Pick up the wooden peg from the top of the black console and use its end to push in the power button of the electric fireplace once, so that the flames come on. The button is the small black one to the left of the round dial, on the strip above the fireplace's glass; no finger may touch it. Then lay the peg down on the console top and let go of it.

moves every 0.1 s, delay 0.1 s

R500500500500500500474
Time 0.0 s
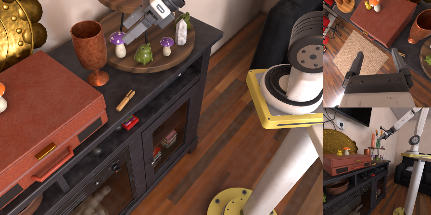C551 R481593373424562480493523597068

R500501500502498499500
R500504500507495498500
R500508501513489496500
R499511502520483495500
R499515503526479494500
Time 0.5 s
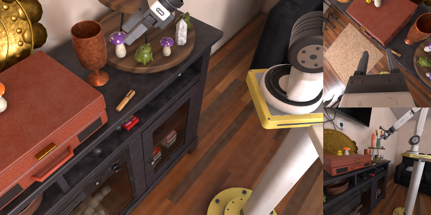C551 R481596373429567480482510598042

R499518503530475493500
R499520504533473493500
R498521505533472494500
R498523506533472495500
R497525506532472497500
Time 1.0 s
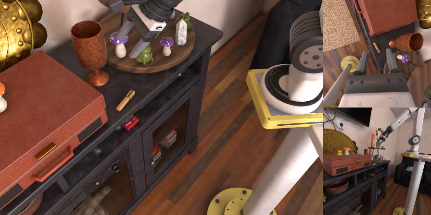C551 R480606376444583494439464571042

R497526506532471498500
R496528507531470499500
R496526506528472501500
R497522506523476502500
R498520505519478501500
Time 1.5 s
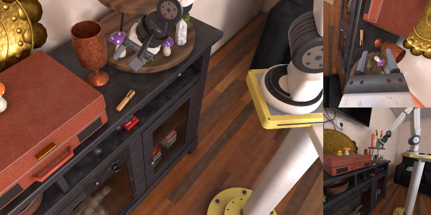C551 R478620379443582511418443504042

R497521505519477501500
R496522507521473502500
R496523508521469502500
R497523509520466501500
R498523510519465501500
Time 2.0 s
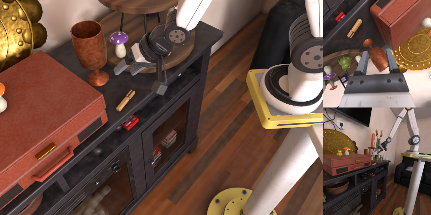C551 R476631382435575510433450445042

R498523510517465501500
R498522511516464501500
R500522512516462501500
R501522513516461501500
R501523513515461501500
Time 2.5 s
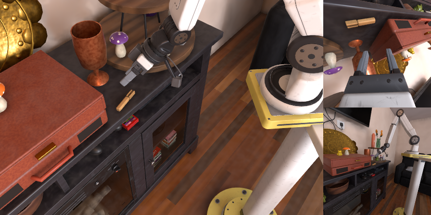C551 R475643388434574487488473404042

R502523514515461501500
R503521513513464501500
R503518512512468501500
R503514509509476501500
R502509506506485501500
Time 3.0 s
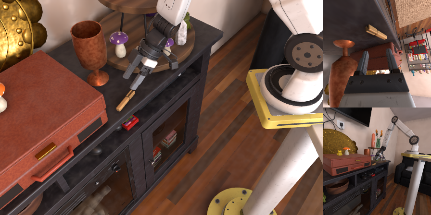C551 R476654395447578467550497414042

R501504503503493500500
hold
R500500500500500500500
hold
hold
R499506499
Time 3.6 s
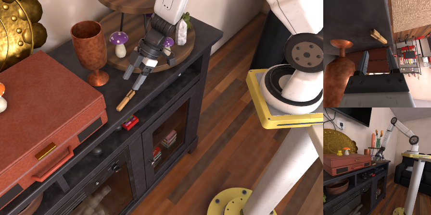C551 R477656396450579465558500419042

R497513497
R495519496
R494522496
R495520497
R497515497
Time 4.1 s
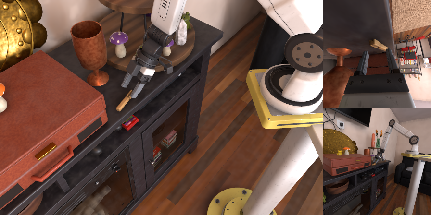C551 R475664395450579465558500419042

R498509499
R498505499
hold
R500500500
hold
R500500500500500500460
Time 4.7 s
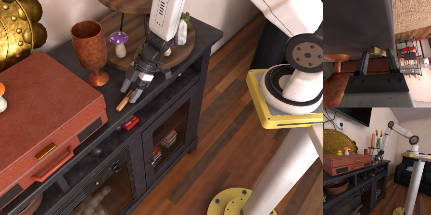C551 R474668394450579465558500419042

R500500500500499500460
R500500500500499500466
hold
hold
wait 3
R501496501
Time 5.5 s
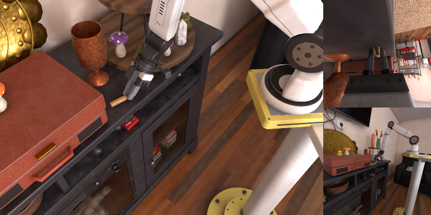C551 R474668394451579464559500419013

R502491501
R504487499499501500500
R507487495499502500500
R510491484498505499500
R511496471497508498500
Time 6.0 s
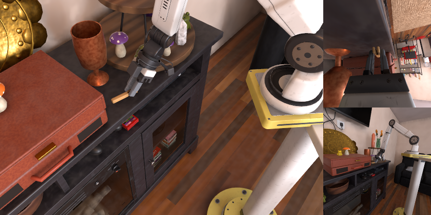C551 R476663393450579465557499418013

R511500461497511498500
R511504457497514498500
R508509459497515498500
R503514464498516497500
R497520469499516497500
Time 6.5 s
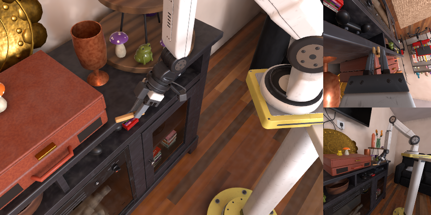C551 R481665372446579472536493407013

R493524473500517498500
R489528477501518499500
R488530479502519499500
R486531482503520499500
R486532483503520499500
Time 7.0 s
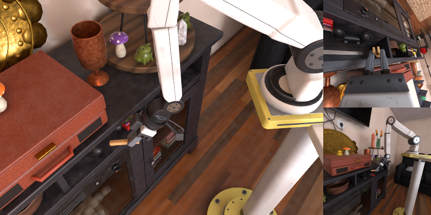C551 R477679359442581492505493400013

R486532484503519500500
R487532485503519500500
R487533485503519500500
R487533485503519500500
R488534485502519501500
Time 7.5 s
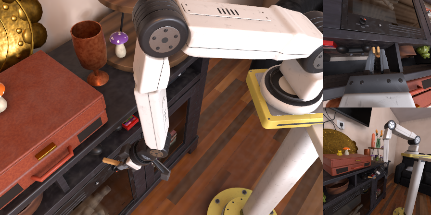C551 R469697350444581517470499405013

R489534486502519501500
R490533486501519501500
R490532486501519501500
R493526489500515501500
R496518492500510501500
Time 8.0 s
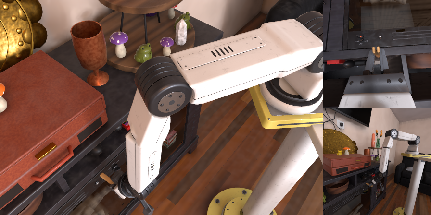C551 R463714342452580537440501420013

R498509496500505501500
R499503498500502500500
hold
hold
hold
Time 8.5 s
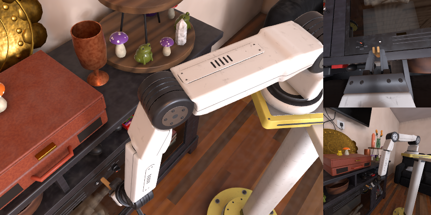C551 R463718341454579540434500424013

hold
R498509500
R496520500
R494531500
R492536501
R491527504
R491513507
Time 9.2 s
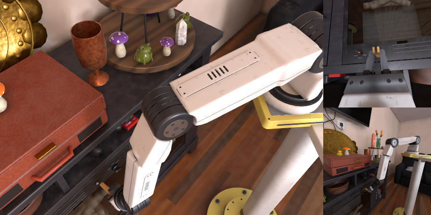C551 R460729341454579540434500425013

R490504508
R491501508
R494500505
R496500503
hold
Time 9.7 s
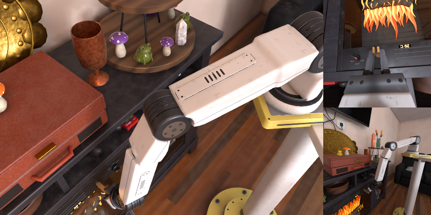C551 R456733344454580540435500424013

hold
R499499499
R504499496
R510495492500499501500
R514490490500497500500
R514480496501493499500
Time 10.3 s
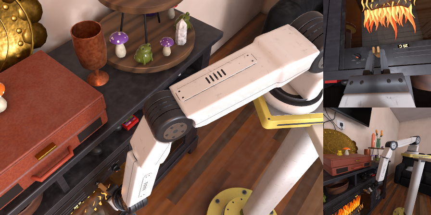C551 R459732342453579539435500424013

R513471504501488499500
R513463510500484499500
R513458513499482498500
R513457515499481498500
R513458515499481499500
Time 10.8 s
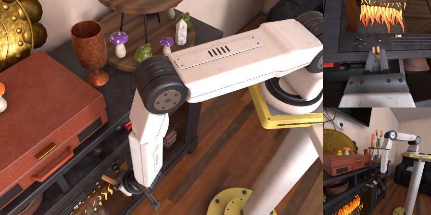C551 R466714345447581526457501410013

R513459516498481500500
R513459516497481500500
R513459516497481500500
R513460517497481500500
R513461518497481500500
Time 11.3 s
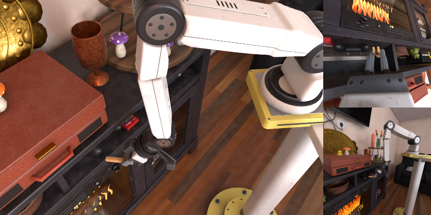C551 R473691354442581503491497400013

R513461519497481501500
R513462521497481502500
R512464523498481502500
R510468525499482502500
R507472527500483502500
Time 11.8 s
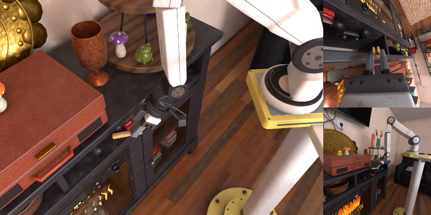C551 R480671366443580479525493403013

R503478530501484502500
R499484535502485502500
R495490540503486502500
R491496543503486501500
R490502536503489501500
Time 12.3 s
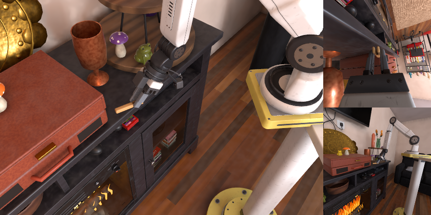C551 R480662384448579467550497414013

R491506524503492501500
R493510511
R495513502
R497512498
R498508498
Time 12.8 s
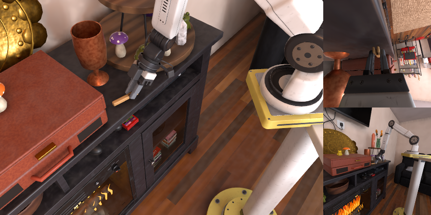C551 R476666393450579464558500419013

R499504499
hold
hold
R500500500500500500519
hold
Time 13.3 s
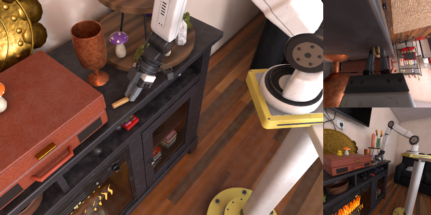C551 R475668393450579464558500419014

hold
hold
R500499500
R501496500
R504490502
R510479507
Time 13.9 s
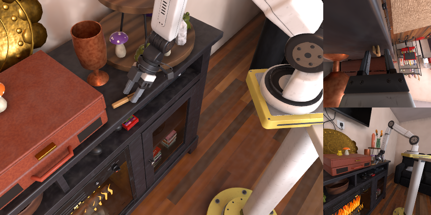C551 R476667393451579464558500419032

R515471511
R520469514
R521472515
R517480512
R511488508
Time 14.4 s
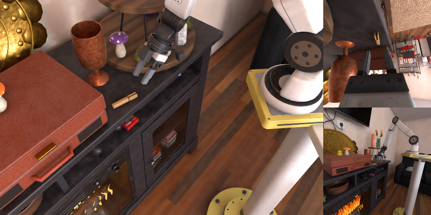C551 R485652399450579465558500419032

hold
hold
hold
R500500500
hold
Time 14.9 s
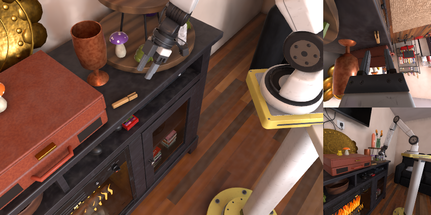C551 R486650401450579464558500419032

hold
hold
hold
hold
hold
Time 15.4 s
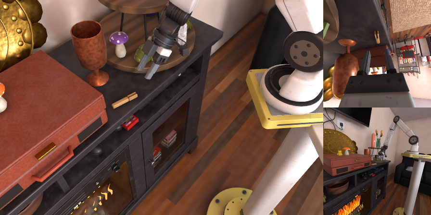C551 R487650401450579464558500419032

done
